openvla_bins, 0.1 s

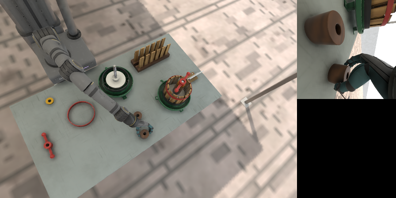R -23 202 983, 10 85 52, 93 -26 24, 54, tips 13 6 104, 20 74 106, 6 72 105. Base. Camera 1775, 13 -38 -92

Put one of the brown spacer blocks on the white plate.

128 128 128 128 128 128 144 128 129 128 128 128 128 128 127 128 128 128 128
